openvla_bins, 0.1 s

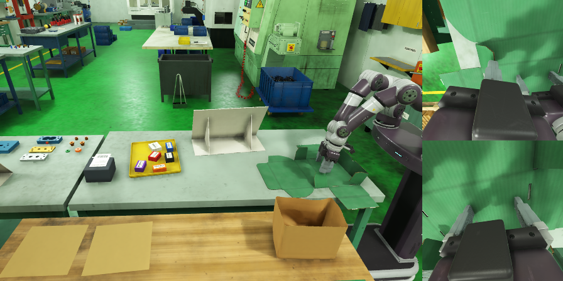R 605 131 1483, -8 87 48, -13 -49 86, 94. L 543 143 1335, -20 86 47, 19 -43 88, 0. Base. Camera 1695, 2 -87 -49

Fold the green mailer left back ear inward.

128 128 128 128 128 128 255 129 126 119 120 165 147 39 128 128 128
